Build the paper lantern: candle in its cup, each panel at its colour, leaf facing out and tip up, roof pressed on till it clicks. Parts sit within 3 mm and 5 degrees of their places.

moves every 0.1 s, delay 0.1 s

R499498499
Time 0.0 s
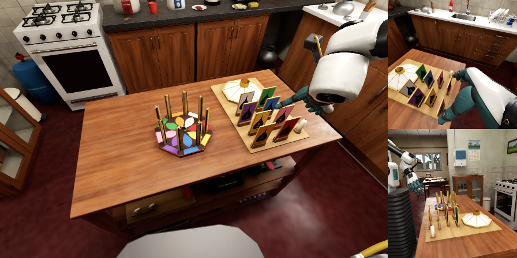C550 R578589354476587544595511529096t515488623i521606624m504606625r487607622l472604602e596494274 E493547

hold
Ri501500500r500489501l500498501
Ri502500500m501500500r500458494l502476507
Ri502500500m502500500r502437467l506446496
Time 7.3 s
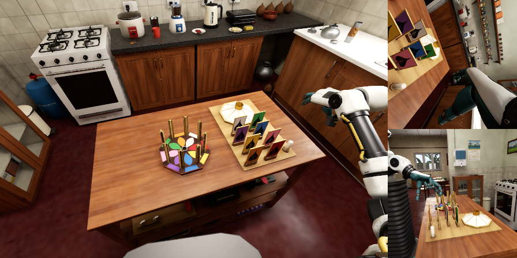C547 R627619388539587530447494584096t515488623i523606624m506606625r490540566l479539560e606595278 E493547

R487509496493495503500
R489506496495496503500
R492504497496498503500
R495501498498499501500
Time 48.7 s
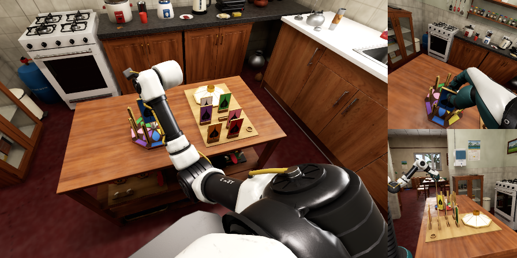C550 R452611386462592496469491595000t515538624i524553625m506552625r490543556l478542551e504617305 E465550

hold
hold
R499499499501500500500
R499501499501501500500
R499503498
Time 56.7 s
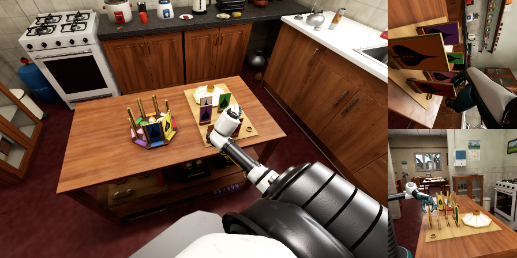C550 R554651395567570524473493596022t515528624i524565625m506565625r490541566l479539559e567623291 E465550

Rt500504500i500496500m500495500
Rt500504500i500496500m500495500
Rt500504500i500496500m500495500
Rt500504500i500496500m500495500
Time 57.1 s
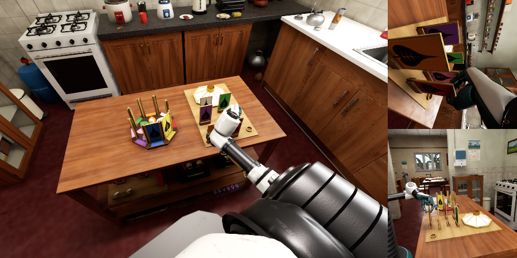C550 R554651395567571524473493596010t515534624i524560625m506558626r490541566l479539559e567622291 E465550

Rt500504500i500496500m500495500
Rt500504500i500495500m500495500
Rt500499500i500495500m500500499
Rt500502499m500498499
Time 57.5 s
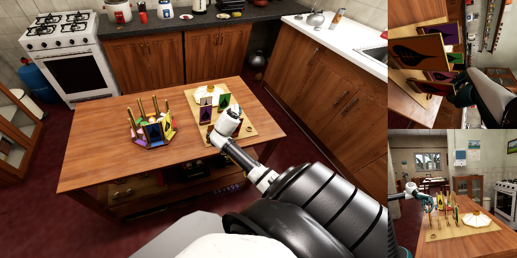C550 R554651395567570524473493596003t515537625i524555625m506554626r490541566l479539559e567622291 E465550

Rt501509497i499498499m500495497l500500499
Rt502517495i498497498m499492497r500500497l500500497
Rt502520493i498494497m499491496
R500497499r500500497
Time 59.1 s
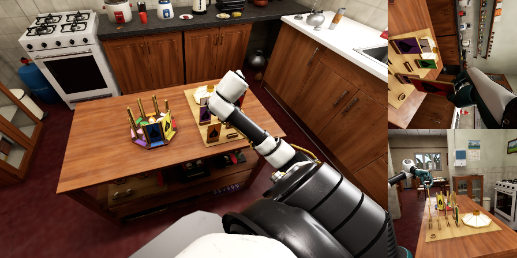C550 R547611397563571531462494592000t515539624i523554625m506553626r490542557l478541552e573611307 E465550

R456498513500481501500
R455498513501481501500
R454499513501481501500
R454499513501482500500
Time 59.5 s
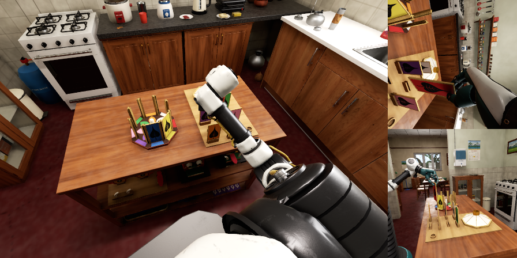C550 R528610404552572546439494579000t515539624i523554625m506553626r490542556l478541551e557617309 E465550

R453499512500481500500
R452499512501481501500
R451499512501481501500
R451499512501481500500
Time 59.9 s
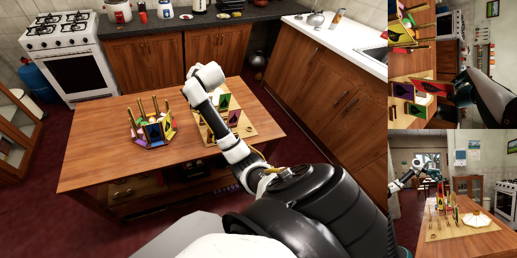C550 R508610410537572559419493559000t515539624i523554625m506553626r490542556l478541551e541619312 E465550

R451499511501481500500
R452499511501482500500
R458499509502484501500
R466499506502487501500
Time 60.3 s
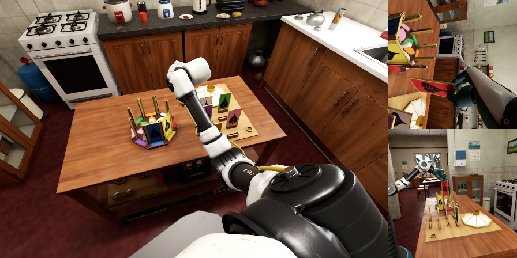C550 R486610416520571567406493535000t515539624i523554625m506553626r490542556l478541551e526616316 E465550

R481499502501492500500
hold
R500498499
Rt501517494r500501499
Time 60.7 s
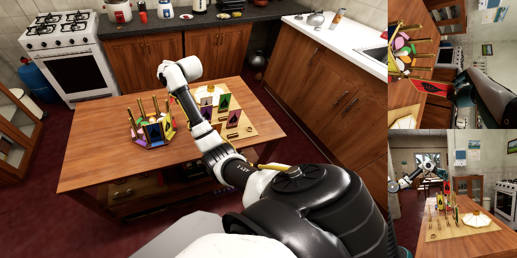C550 R476611419511570570403493522000t515539624i523554625m506553626r490542556l478541551e521614317 E465550

hold
B499498502
B497493507
B494488512
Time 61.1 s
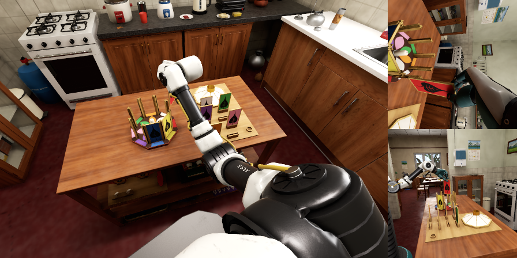C550 R477611419511570570403492522000t514539624i523554625m506553626r490543556l478541551e522614317 E465550

B492484516
B490479520
B488475524
B486471528
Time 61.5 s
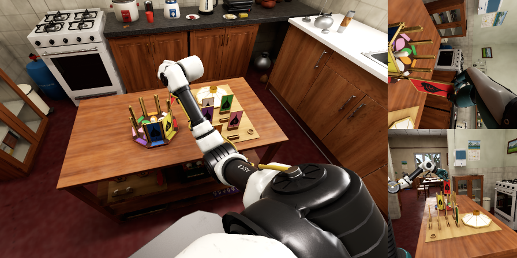C550 R477610419511570570403492522000t514539624i523554625m506553626r490543556l478541551e523614318 E465550

B485468531
B484465534
B483462537
B482461538
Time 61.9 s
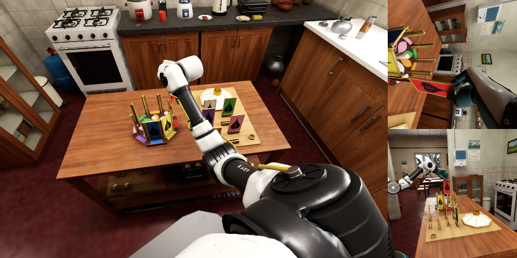C550 R477611419511570570403492522000t514539624i523554625m506553626r490543556l478541551e522614318 E465550

B481460539
B481458540
B481457542
B482459540
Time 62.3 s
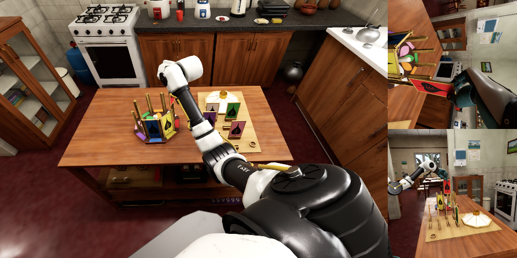C550 R477611419511570570403492522000t514539624i523554625m506553626r490543556l478541551e522614318 E465550

B482460539
B482461538
B482462537
B484466534
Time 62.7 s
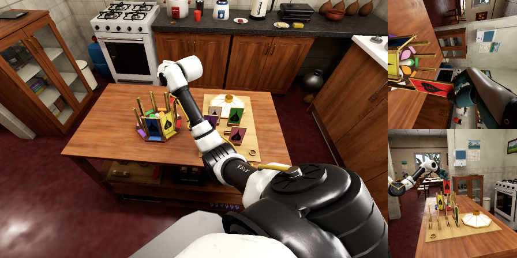C550 R476611419511570570403492522000t514539624i523554625m506553626r490543556l478541551e521614317 E465550

B485468531
B487472527
B489476524
B491480520
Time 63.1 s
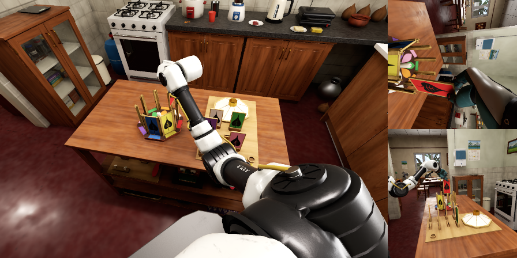C550 R476610419511570570403492522000t514539624i523554625m506553626r490543556l478541551e520614317 E465550

B492484515
B494489511
B497494507
hold
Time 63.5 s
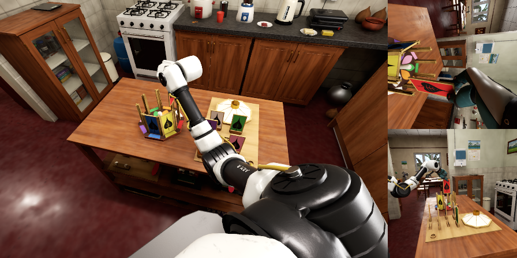C550 R476611419511570570403492522000t514539624i523554625m506553626r490543556l478541551e520614317 E465550

hold
hold
hold
Rt500517494m500491496
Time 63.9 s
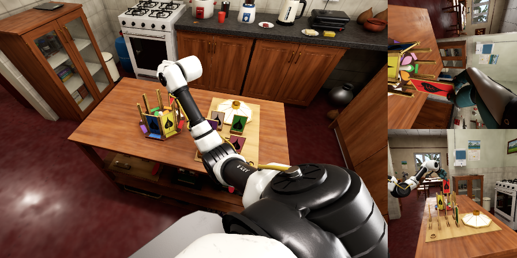C550 R476610419511570570403492522000t514539624i523554625m506553626r490543556l478541551e521614317 E465550

hold
hold
hold
hold
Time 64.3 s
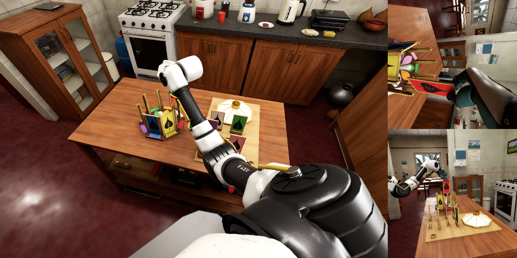C550 R477611419511570570403492522000t514539624i523554625m507554626r490543556l478541551e521614317 E465550

R505500496501498499500
R510502495502497498500
R509502495501497498500
R504500497
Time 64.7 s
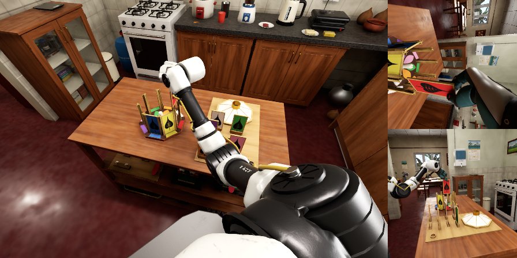C550 R479611418510569571402494520000t514539625i523554625m507554626r490543556l478541551e525615317 E465550

hold
hold
R499498498
hold
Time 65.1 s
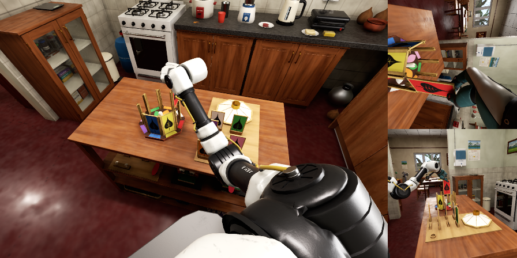C550 R479612418510569572402494519000t514539625i523554625m507554626r490543556l478541551e526615317 E465550

hold
hold
R500497498
R501497497m498490495
hold
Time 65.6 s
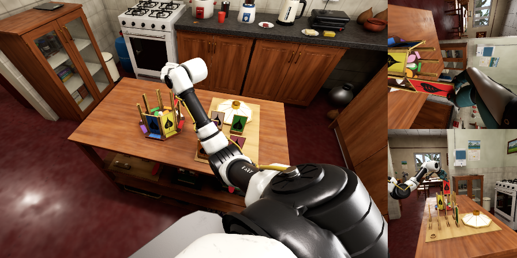C550 R480612417510569571402494519000t514539625i523554625m507554626r490543556l478541551e526615317 E465550

hold
hold
R499498499501500500500
R499498498502500501500
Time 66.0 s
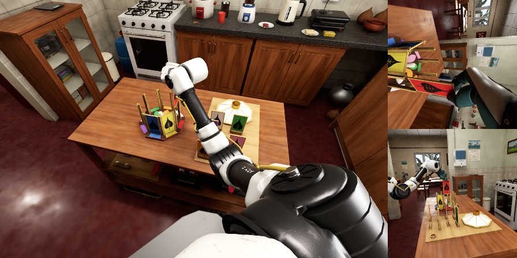C550 R480612417510569572402494519000t514539625i523554625m506553626r490543556l478541551e526615317 E465550

R500499498502500501500
R500498498
hold
hold
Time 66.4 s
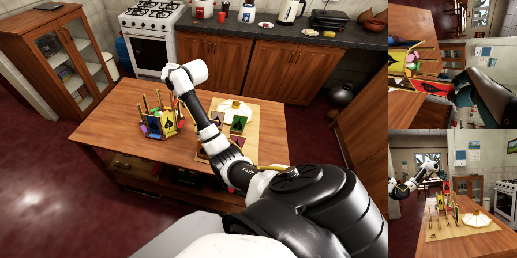C550 R480612417509568573402493519000t514539625i523554625m506553626r490543556l478541551e527616316 E465550

hold
R500499499
R500501499500499499500
R500502499499499499500
R499503498
R499503498
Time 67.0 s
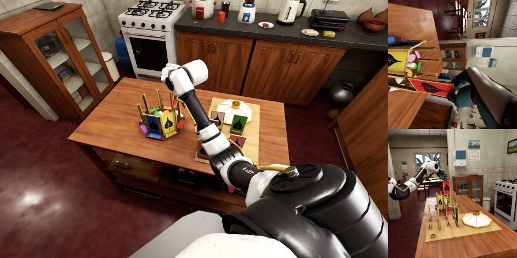C550 R480613417509568573402494518000t514539625i523554625m506553626r490543556l478541551e527616316 E465550

R499503498
R500502499
R500503499
R500502498
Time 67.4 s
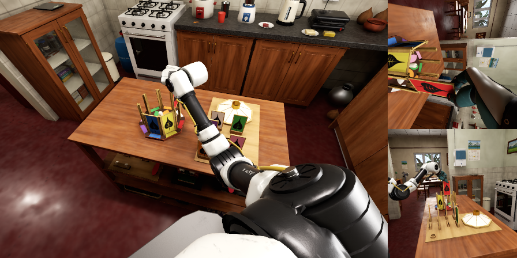C550 R480615417509568572402494518000t514539625i523554625m506553626r490543556l478541551e527616315 E465550

hold
hold
hold
hold
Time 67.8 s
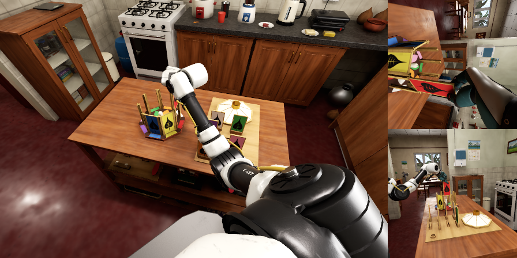C550 R480616417509568572402494518000t514539625i523554625m506553626r490543556l478541551e527617315 E465550

R500510499
R500523499
R500533498
R500537498
R500540498
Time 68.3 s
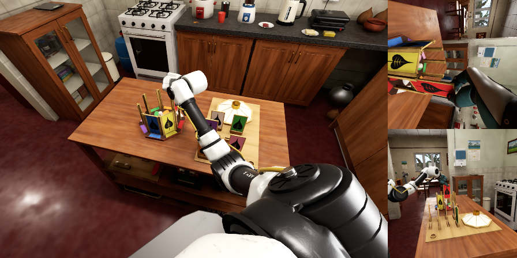C550 R480625417509569572402494518000t514539625i523554625m506553626r490543556l478541551e528619312 E465550

R499540498
R499535499501500500500
R500530499
R500521499
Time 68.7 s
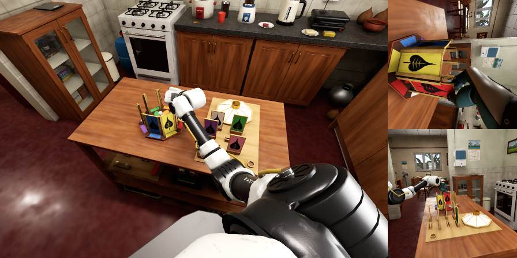C550 R480642417509568572402494518000t514539625i523554625m506553626r490543556l478541551e528622307 E465550

R500512498
R500505498
hold
hold
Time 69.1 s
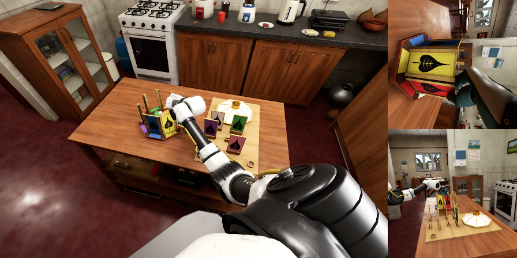C550 R480649417509568573402494518000t514539624i523554625m506553626r490543556l478541551e528623306 E465550

Rt501509497i500497499m500495498
R499498499t501500500i500499500m500499500
R499497498t500498500i500502500m500502500
R500496498t500496500i500504500m500504500
R500491499t500491499i500512500m500512499r500499502l500499502
R500484499t500490499m500512499r501497503l500499504
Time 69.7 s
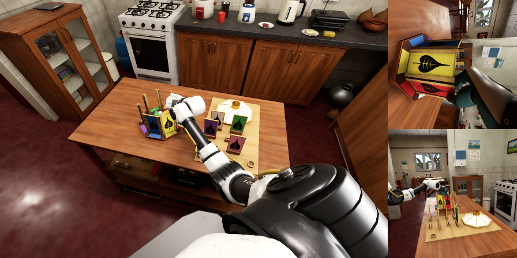C550 R480649417509568573402494518005t514536625i524556625m506556626r490543556l478541551e528623306 E465550

R500476499500499499500t501493500i500507500m500508499r500498506l500499503
R502471498t501498500m500502500r500499504l501499505
R506472496499496499500
R511478493498492498500r500500502l501499504
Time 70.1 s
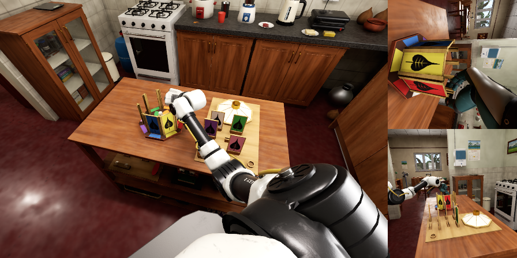C550 R480640417509568573402495517024t515527624i524566625m506566625r490540561l478540555e529622308 E465550

R517487491496488497500r500500502l500500502
R521495488495485497500r500500502
R523499486495483497500r500500502l500500501
R523500485495482496500r500500502
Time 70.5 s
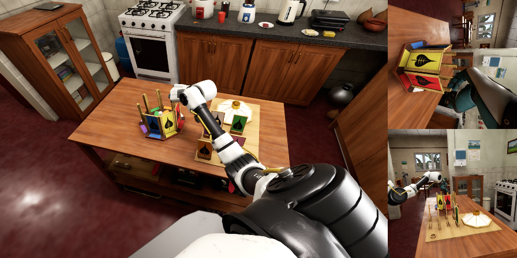C550 R487635414500572570400499501023t515528624i524566625m506566626r490540564l478539559e541619312 E465550

R524500485494482496500r500500502
R524500484494483496500
R525499483495482497500
R526499483495482497500
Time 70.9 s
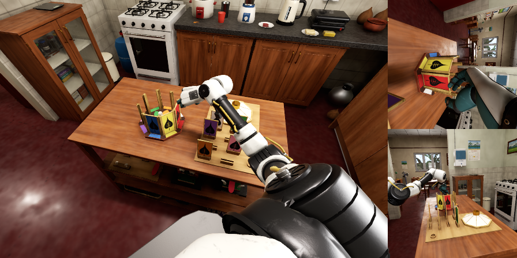C550 R496636407487577562403504475023t515528624i524566625m506566626r490540566l478539560e558612315 E465550

R527499482494483497500
R528499481494483497500
R529499481495482497500
R530498480495482498500
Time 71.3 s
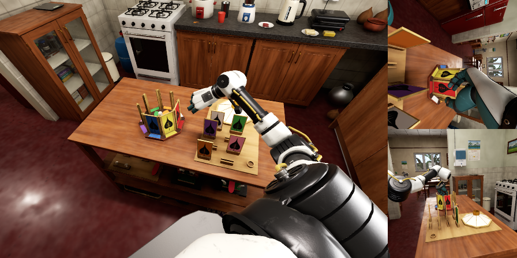C550 R507636399475582551413505450023t515528624i524566625m506566626r490540566l478539560e572603318 E465550

R530498479495482498500
R531497478495482498500
R532497477495483498500
R533497476495483498500
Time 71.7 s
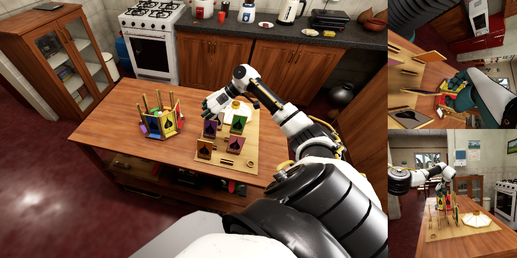C550 R520636390466586538430503429023t515528624i524566625m506566626r490540566l478539560e581593318 E465550

R533497476494482498500
R534497476494482499500
R534497475495482499500
R533496476495483499500
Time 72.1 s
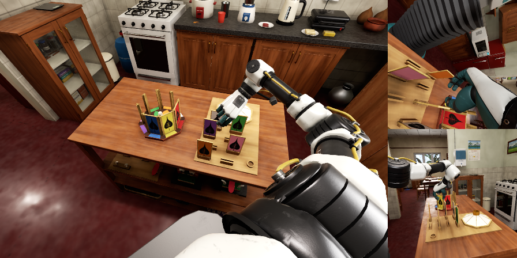C550 R534635379459589521451499413023t515528624i524566625m506566626r490540566l478539560e588584318 E465550

R530496478496485499500
R524497482497488499500
R513497489498493499500
R504498496
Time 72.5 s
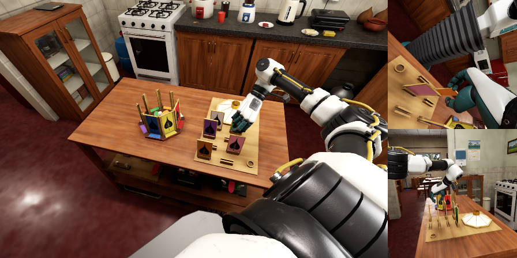C550 R546634370457590507472494404023t515528624i524566625m506566626r490540566l478539560e593576317 E465550

hold
hold
hold
hold
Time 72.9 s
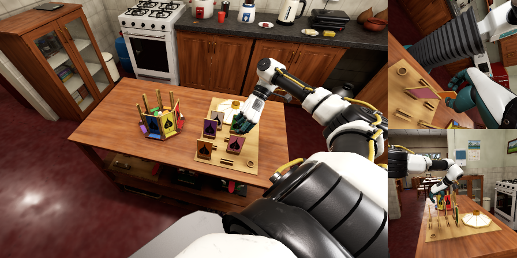C550 R548634369457590505474493404023t515528624i524566625m506566626r490540566l478539560e593576317 E465550

R498499499
hold
hold
hold
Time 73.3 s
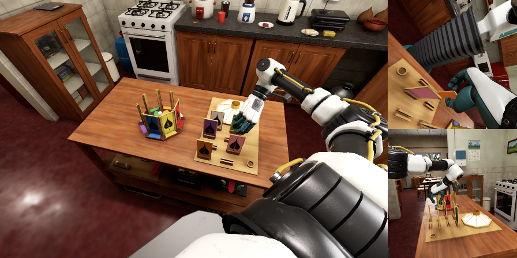C550 R547634369457590505474493404023t515528624i524566625m506566626r490540566l478539560e593577317 E465550

R499511499
R499523500
R499528500499499500500
R499527500
R499523499500500499500
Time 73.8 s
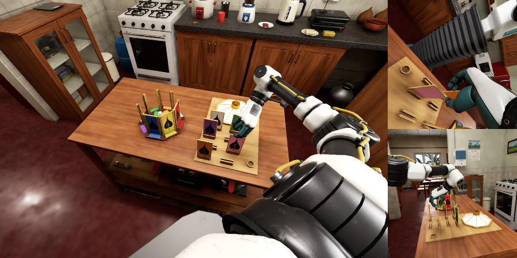C550 R547642369457590505474492404023t515528624i524566625m506566626r490540566l478539560e589585317 E465550

R499516498
R500508498
hold
hold
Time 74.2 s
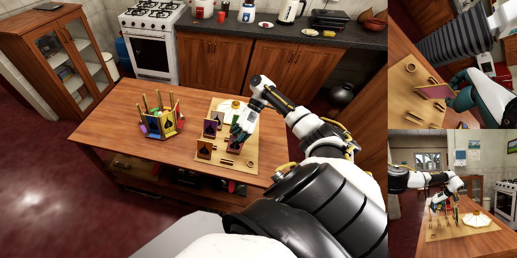C550 R547651369457590504474492404023t515528624i524566625m506566626r490540566l478539560e585591316 E465550

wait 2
Rt500504500i500495500m500494500
R499498499
Rt500504500i500495500m500494499
Rt500504500i500495500m500494499
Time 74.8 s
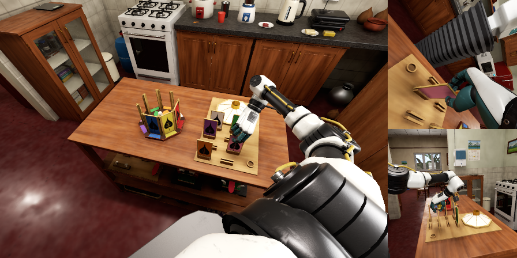C550 R547651369458590504474493404017t515530624i524562625m506562626r490540566l478539560e585591316 E465550

Ri500495500m500495500
Rt500504500i500495500m500496500
Rt500504500i500495500m500496500
Rt500504500i500495500m500495500
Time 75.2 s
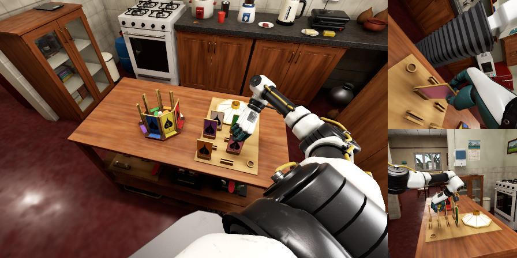C550 R547651369458590504474493404007t515534624i524557625m506556625r490540566l478539560e585591316 E465550

Rt500504500i500495500
Rt500504499i499498499m500499499
Rt501511496i498496498m500497497r500500498l501500498
Rt502517493i498494496m499494495r500500497
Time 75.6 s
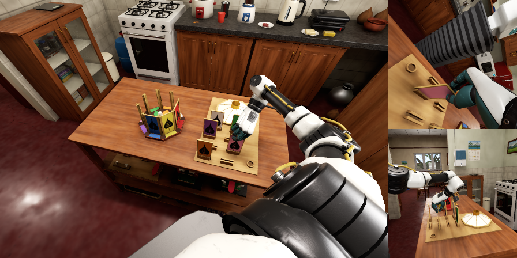C550 R547650369458590504474493404002t515536625i524553626m506553626r490540566l478539560e585591316 E465550

R499497499i498493497m499493496l501500497
R499487499t502516494i498491496m499491496r500500497
R499475499i498491497r500500497l501500497
R500462499r500500497
